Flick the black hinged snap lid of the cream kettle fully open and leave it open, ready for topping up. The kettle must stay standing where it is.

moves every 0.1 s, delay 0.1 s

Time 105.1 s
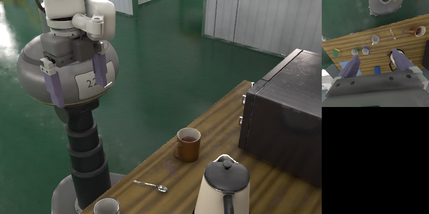C533 R458584388500600500567500574094e439470449

hold
R504502500499500499500
R510505500497500497460
R520510500494500493460
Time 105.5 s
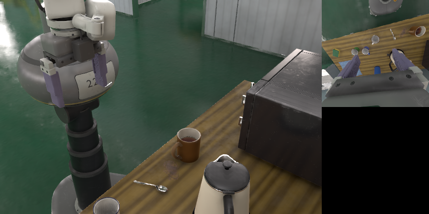C533 R458584388500600500567500574094e439470449

R530514500491499490460
R539519501489499487500
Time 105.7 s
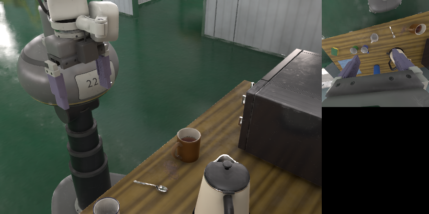C533 R461585387504600497567500574094e439471449

R547522501487499485500
R552523502486499483474
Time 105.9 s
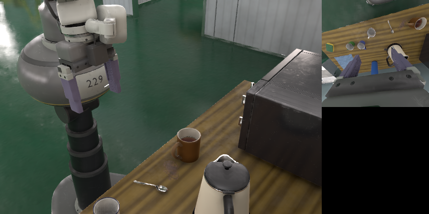C533 R468589388511599490567500574077e440471449

R555524503485499483500
R557525503485499483500
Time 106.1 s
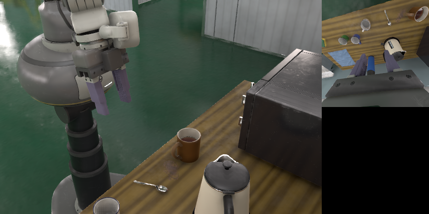C533 R477593388520596482566500575051e440472447

R558525503485499483500
R559525502485499482500
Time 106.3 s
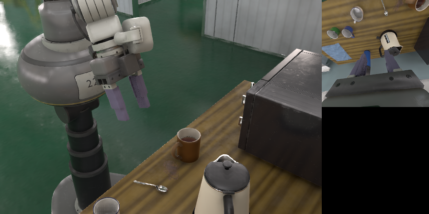C533 R487598388530592474566500575051e440475442

R560526502485499482500
R560527501486498483500
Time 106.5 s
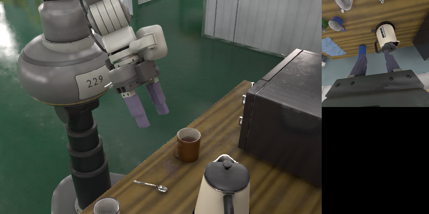C533 R498603389539586466566500576051e439480435

R560528499488498485500
R554527498490499487500
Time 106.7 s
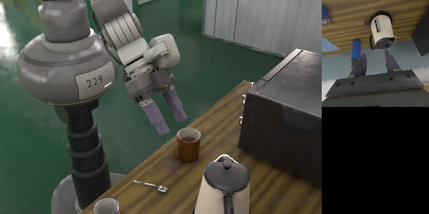C533 R508608389548578459565500576051e441489427

R546525497492500490500
R535519497494500493500
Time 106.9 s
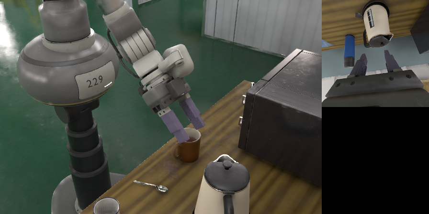C533 R519613388554571455564500577051e445498420

R524514498496499496500
R514508499
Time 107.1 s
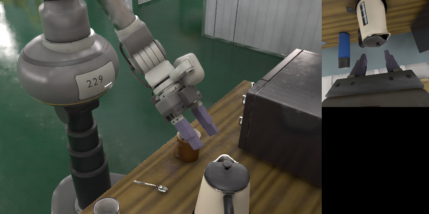C533 R526617388557566452564500576051e449505417

hold
hold
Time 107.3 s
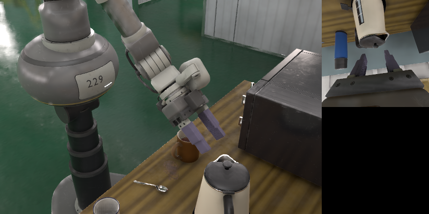C533 R529619387558565451564500577051e451508416

hold
R505505497500500499500
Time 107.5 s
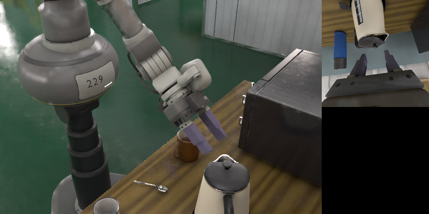C533 R529619387559565451564500577051e451508416

R510510494
R516517489
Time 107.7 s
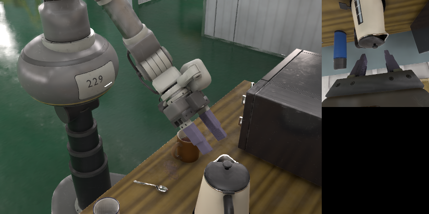C533 R530619387559564451564500577051e452509415

R518519487500500500488
R517519488
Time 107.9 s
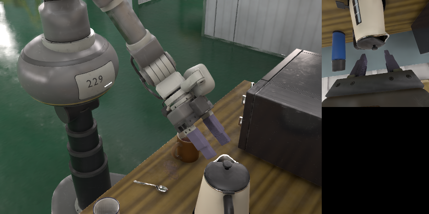C533 R532622385559564451564500577051e453512414

R514515489
R510510492
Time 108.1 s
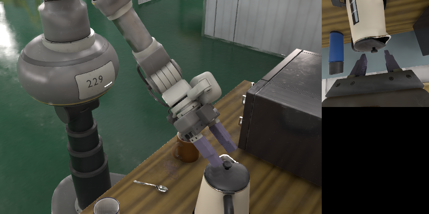C533 R536626383559564451564500577051e456516414

R506506495
R503503498
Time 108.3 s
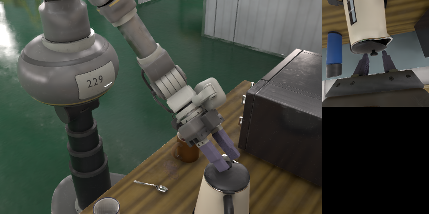C533 R538628381559564451564500577039e458519413

R501501500
hold
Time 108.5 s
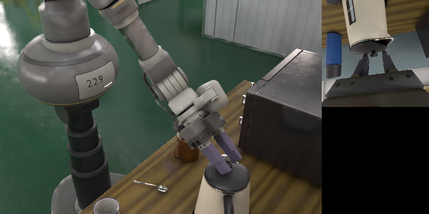C533 R539629381559564451564500577039e458520413

R500499500499500500478
hold
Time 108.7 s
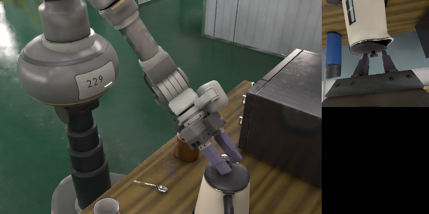C533 R539629381559564451564500577039e458520413

hold
hold
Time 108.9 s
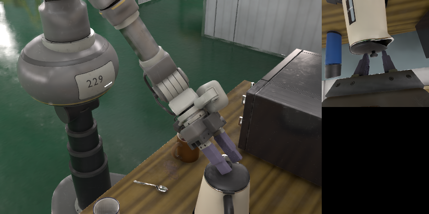C533 R539629380559564451564500577027e459520413

R500500501
hold
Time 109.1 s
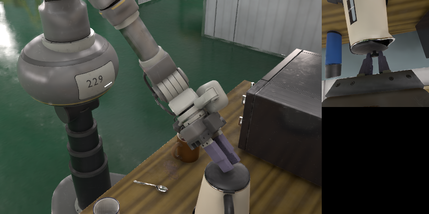C533 R539629380559564451564500577020e459520413

R500500501501500499500
R500499500503500499500
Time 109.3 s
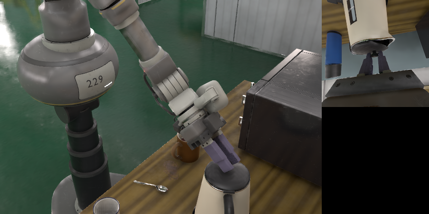C533 R539629380559564451564500577020e459520413

R500497500505500498500
R500495499508500498500
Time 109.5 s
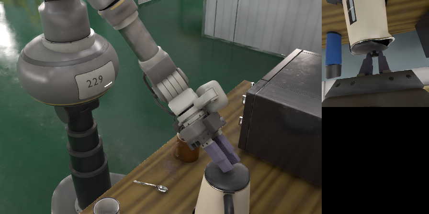C533 R539629380559564452564499577020e458520413

R499493497511500497500
R499491496514500496500
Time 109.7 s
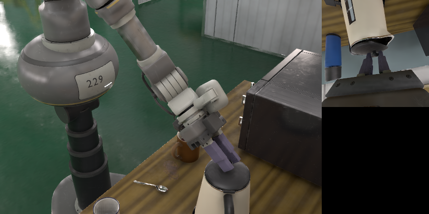C533 R539628380560566455564494577020e456519412

R499490495515501495500
R499490494516501495500
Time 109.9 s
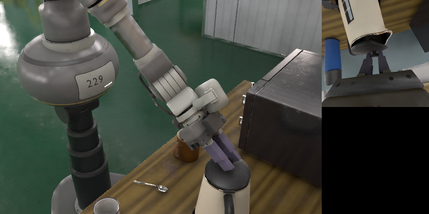C533 R539626380562569462563485576020e453519411

R499490493516501496500
R498491492516501496500
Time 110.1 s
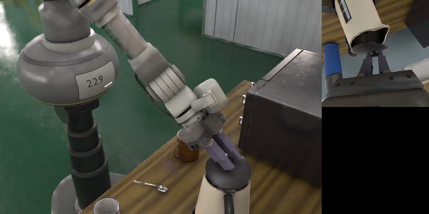C533 R539625379564570469563475573020e448519410

R498491491516502496500
R498492491516502496500
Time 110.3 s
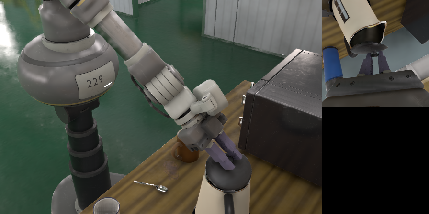C533 R538623377566572476563466570020e444520408

R498493490516502496500
R499493490516502496500
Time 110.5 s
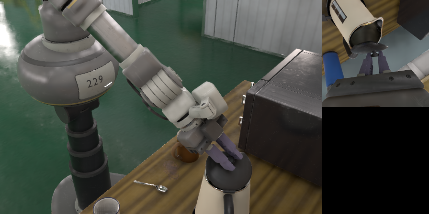C533 R538622376567572483562457565020e441521407

R499494490516502496500
R499495489516502496500
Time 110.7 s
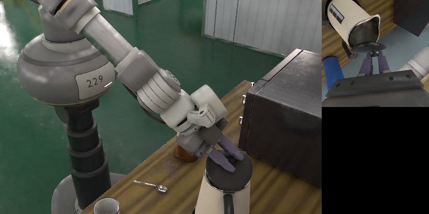C533 R538621374569572491562448559020e439523406

R498495489516503496500
R498496489516503497500
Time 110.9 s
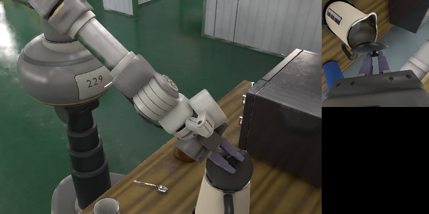C533 R538620373571571498561441553020e437525405

R498497489516503497500
R499498489516503497500
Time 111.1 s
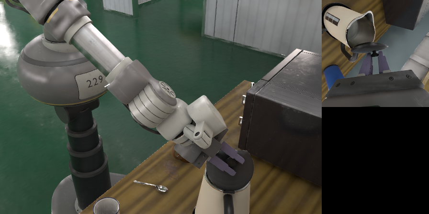C533 R537619371572569504560434545020e437528404

R499498489516503497500
R499499489517503497500
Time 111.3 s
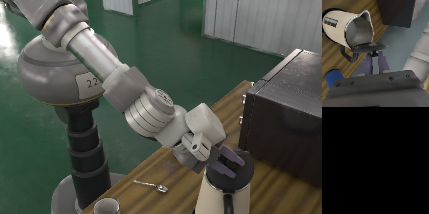C533 R537618369574567510560428536020e437531404

R499500489517503497500
R499501489516503498500
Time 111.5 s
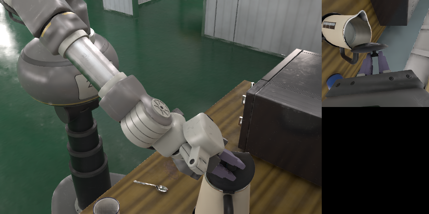C533 R537618367576563516558424527020e437534403

R499501489516503498500
R500502490514503499500
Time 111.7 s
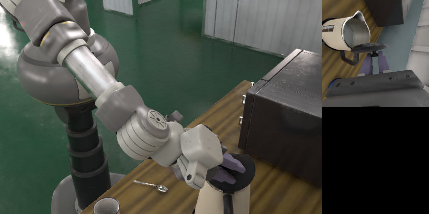C533 R537618365577560522557420518020e439539403

R500502491512502499500
R501502494508502500500
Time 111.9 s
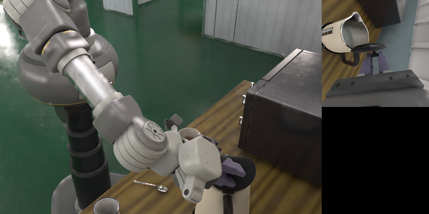C533 R536618363578557526557418509020e440543403

R501502497505501500500
R501502498502501500500
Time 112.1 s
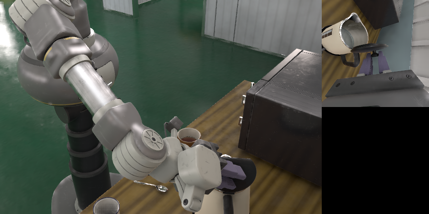C533 R536618362578555528557418504020e442547403

hold
hold
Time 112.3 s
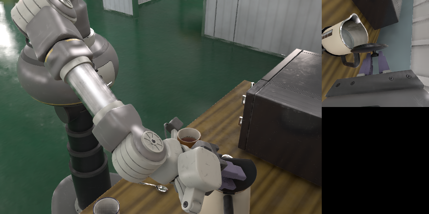C533 R536619362579555529556417503020e443548403

R501501500
hold
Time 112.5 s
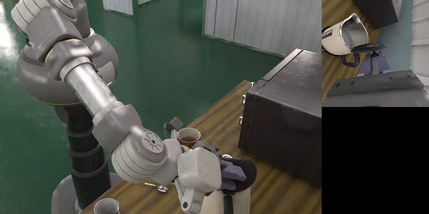C533 R536619361579555529556417503020e443548403

R500500500500500500500
hold
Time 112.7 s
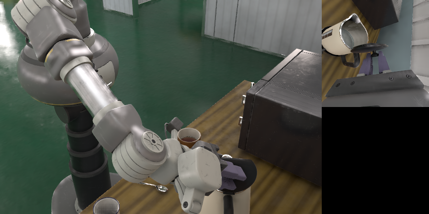C533 R536618362579555529556417503020e443548403

hold
hold
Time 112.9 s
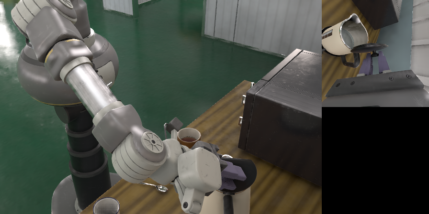C533 R536618362579555529556417503020e443548403

hold
hold
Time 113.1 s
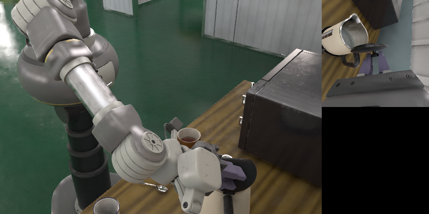C533 R536618362579555529556417503020e443548403

hold
hold
R500500500500500500522
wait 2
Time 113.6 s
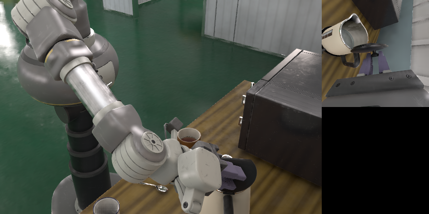C533 R536618362579555529556417503020e443548403

hold
hold
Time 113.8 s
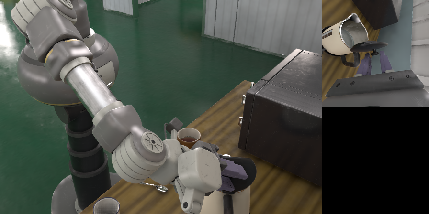C533 R536619361579555529556417503039e443548403

hold
R500499501500500500510
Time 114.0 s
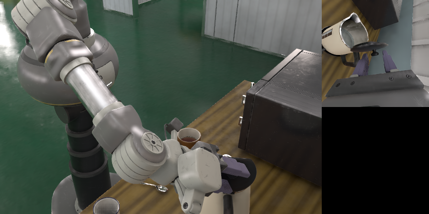C533 R536619361579555529556417503042e443548403

R497497499
R492494497500501500540
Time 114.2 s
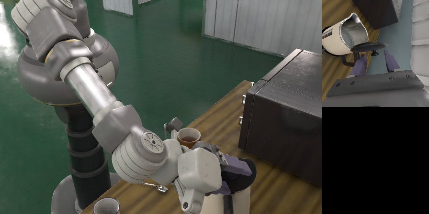C533 R536619362578555529556417503052e443548403

R483487493500501500540
R473479490500500500521
